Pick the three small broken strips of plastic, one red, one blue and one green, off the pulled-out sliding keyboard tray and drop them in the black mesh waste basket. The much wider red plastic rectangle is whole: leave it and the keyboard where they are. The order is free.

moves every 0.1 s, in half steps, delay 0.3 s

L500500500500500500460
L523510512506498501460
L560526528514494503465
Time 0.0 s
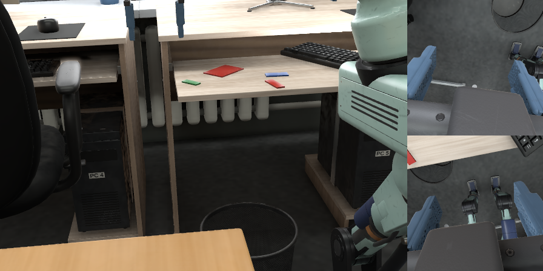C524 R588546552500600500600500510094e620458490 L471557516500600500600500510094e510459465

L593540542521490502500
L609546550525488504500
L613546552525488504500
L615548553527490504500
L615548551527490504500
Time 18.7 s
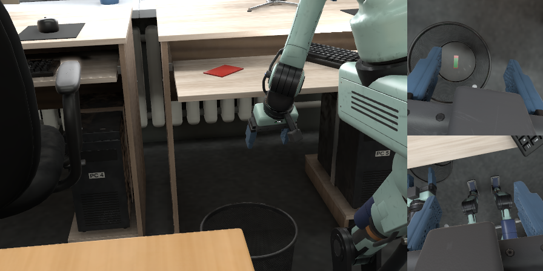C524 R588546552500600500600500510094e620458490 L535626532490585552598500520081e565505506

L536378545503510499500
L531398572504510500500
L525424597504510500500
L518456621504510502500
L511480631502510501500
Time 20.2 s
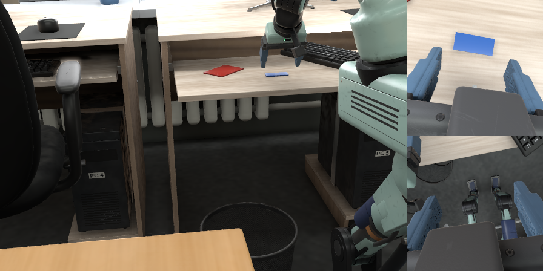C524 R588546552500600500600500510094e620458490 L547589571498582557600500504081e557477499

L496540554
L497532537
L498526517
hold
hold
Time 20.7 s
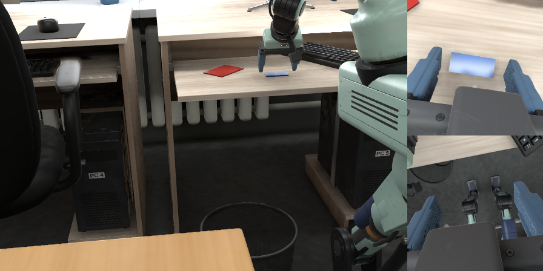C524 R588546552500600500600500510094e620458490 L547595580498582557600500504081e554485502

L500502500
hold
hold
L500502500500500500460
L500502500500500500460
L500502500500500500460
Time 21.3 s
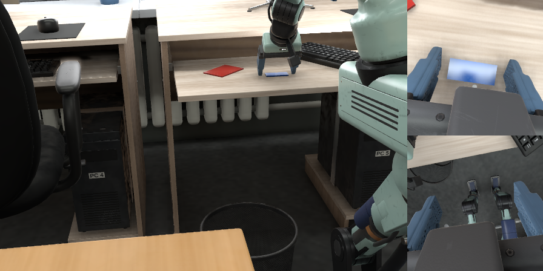C524 R588546552500600500600500510094e620458490 L547597582498582557600500504081e553489503

L499502502500500500490
L499492493500500500490
L500474478500500500490
L503456454
L505446427
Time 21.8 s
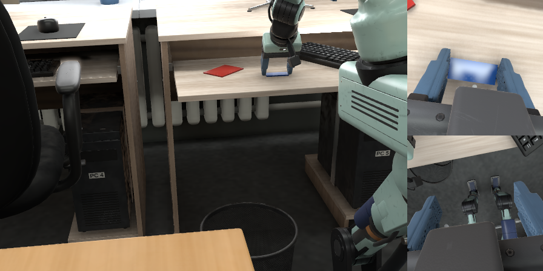C524 R588546552500600500600500510094e620458490 L547597582498582557600500504061e554489503

L504456424
L502472447e523456480
Le513482491
hold
hold
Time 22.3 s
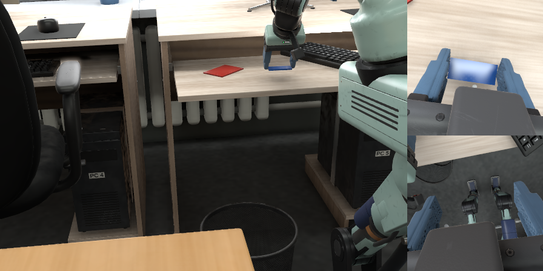C524 R588546552500600500600500510094e620458490 L547590572498582558600500504061e558478499

hold
L500500455498498499500
L497500411498494499500
L493502376498492499500
L489512369497490501500
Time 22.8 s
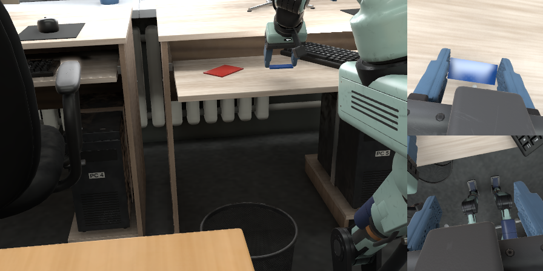C524 R588546552500600500600500510094e620458490 L547588569498582557600500504061e559475498

L483538377496490500500e537510503
L477566394496488500500e530546521
L469594422496488500500
L464614446496490500500
L461626465496492500500
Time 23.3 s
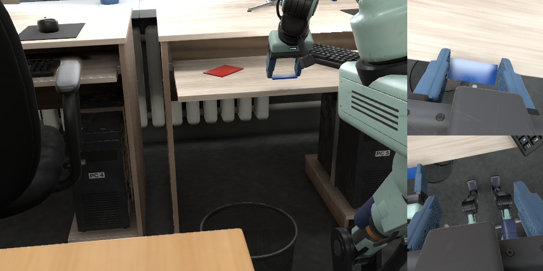C524 R588545552500600500600500510094e620458490 L546590546495583556600500509061e566471496

L461630476498492499500
L463630479498492499500e484632528
L462630481498490499500
L464630482497490501500
L462630481497490501500
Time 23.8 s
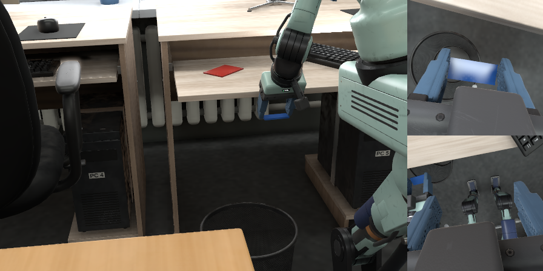C524 R588546552500600500600500510094e620458490 L538613535491584553599500516061e566492504

L462630481496492498500
L462630481496492498500e468622484
L462628481496492498500
L464626482497492501500
L466616483498492499500
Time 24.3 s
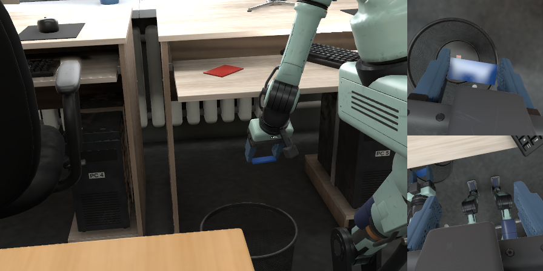C524 R588546552500600500600500510094e620458490 L530641531488585551597500523061e561520506

L472602484498492499500
L481568488
hold
L496510498
hold
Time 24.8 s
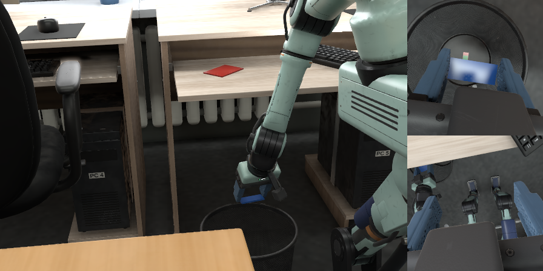C524 R588546552500600500600500510094e620458490 L523667527486586548596500528061e553544499

hold
hold
L497500501500500500533
L496498500
L487492500
L477486497
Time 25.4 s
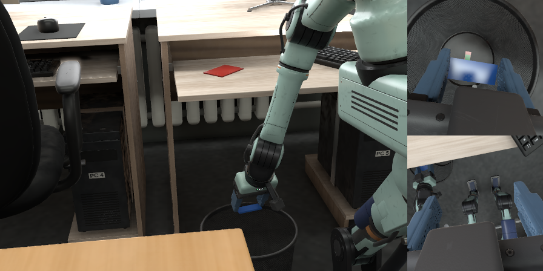C524 R588546552500600500600500510094e620458490 L522671527485587548596500529061e551548497

L457476496
L438466494
L417452492e449460508
L402444489
L395440490
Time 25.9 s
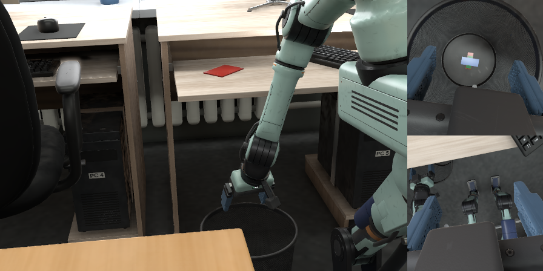C524 R588546552500600500600500510094e620458490 L518669526485587548596500530094e549547498

L394440489
L401444489
L412450492
L440466495
hold
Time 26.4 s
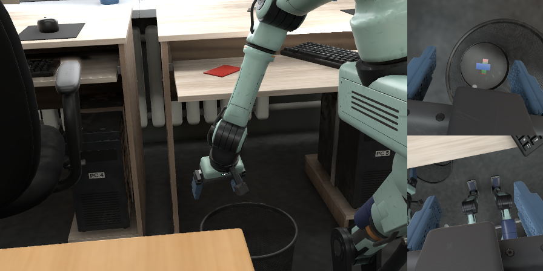C524 R588546552500600500600500510094e620458490 L499658525485587548596500530094e535537499

L489494499
hold
hold
hold
hold
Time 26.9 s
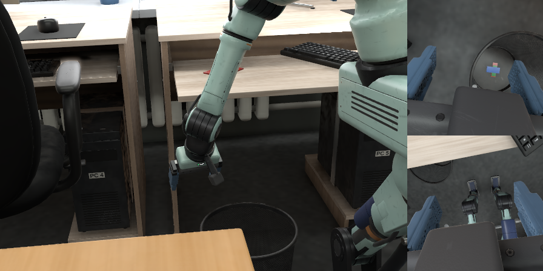C524 R588546552500600500600500510094e620458490 L487651523485587548596500529094e526532497

hold
hold
hold
hold
hold
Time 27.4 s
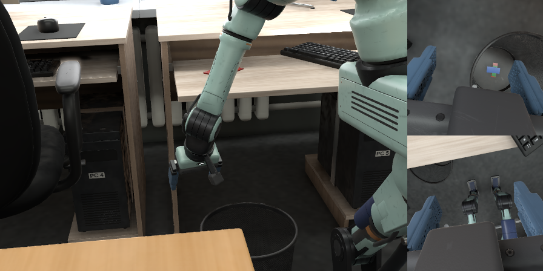C524 R588546552500600500600500510094e620458490 L487651523485587548596500530094e526532497

hold
hold
hold
hold
hold
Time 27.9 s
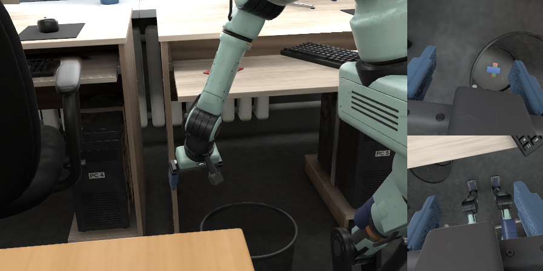C524 R588546552500600500600500510094e620458490 L487651523485587548596500530094e526532497

done
